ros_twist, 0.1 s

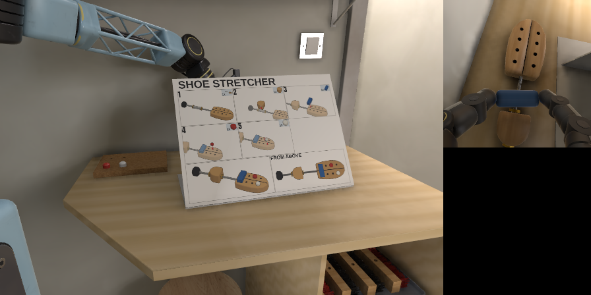R 943 -266 102, 12 -59 -80, -94 -33 10, 58, tips 0 -40 175, 30 125 157, 0 41 186, -30 125 157. Base. Camera 68 -206 318, 95 1 -31, 0 -100 -1

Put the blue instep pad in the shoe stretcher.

twist: {linear: {x: 0.012, y: -0.136, z: -0.022}, angular: {x: 0.08, y: -0.10, z: -0.29}}
gripper: {position: 0.043}
thumb: {thumb_x: 0.000, thumb_y: 0.000, thumb_z: 0.000}
index: {index_x: 0.000, index_y: 0.000, index_z: 0.000}
middle: {middle_x: 0.000, middle_y: 0.000, middle_z: 0.000}
ring: {ring_x: 0.000, ring_y: 0.000, ring_z: 0.000}
cmd_vel: {linear: {x: 0.000, y: 0.000}, angular: {z: 0.00}}
